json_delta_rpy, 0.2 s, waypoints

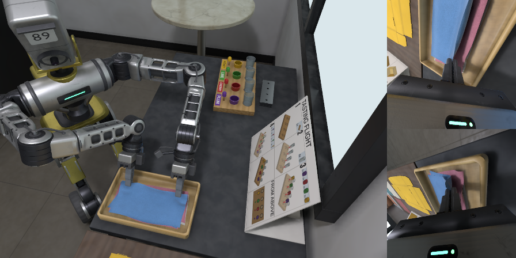R 419 19 826, 35 -42 -84, -54 64 -55, 2. L 560 135 828, 35 -42 -84, -54 64 -55, 2. Base. Camera 968 -123 1665, -54 42 -73, 60 80 1

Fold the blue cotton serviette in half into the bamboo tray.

{"right": {"position": {"x": -6.7, "y": 7.0, "z": -6.1}, "rotation": {"roll": -0.9, "pitch": -0.7, "yaw": 0.0}, "grip": 0.04}, "left": {"position": {"x": -6.7, "y": 7.0, "z": -6.1}, "rotation": {"roll": -0.9, "pitch": -0.7, "yaw": 0.0}, "grip": 0.00}}
